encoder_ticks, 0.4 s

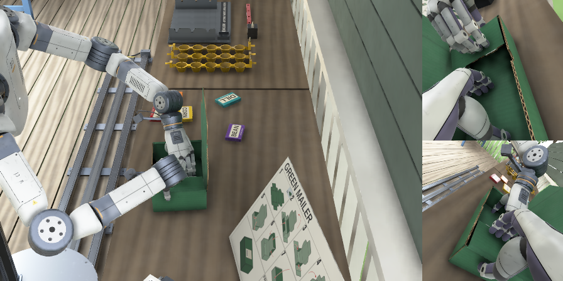R joints 29 44 -36 95 92 -68 -60, 495 -169 72, 2 20 -98, 12 97 20, 56, tips 15 11 124, 21 81 125, 4 81 125, -12 81 122, -27 83 109. L joints 57 19 -80 76 81 -49 -36, 535 -40 16, 1 -1 -100, -13 99 -1, 82, tips 14 4 124, 21 -94 125, 4 -91 124, -13 -94 122, -28 -96 107. Torso joints 688. Base. Camera 408 -1395 1135, 14 79 -59, 98 -18 -1
2378,2544,1640,3124,3093,1274,1361,56,15,11,124,21,81,125,4,81,125,-12,81,122,-27,83,109,2699,2268,1143,2912,2972,1492,1643,82,14,4,124,21,-94,125,4,-91,124,-13,-94,122,-28,-96,107,688,0,0,2048

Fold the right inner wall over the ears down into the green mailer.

2389,2539,1629,3118,3076,1268,1372,35,16,28,123,21,74,125,4,77,125,-12,76,122,-27,78,109,2686,2260,1138,2884,2979,1494,1620,78,15,-1,125,21,-93,126,4,-94,125,-13,-95,122,-28,-96,107,687,0,0,2048
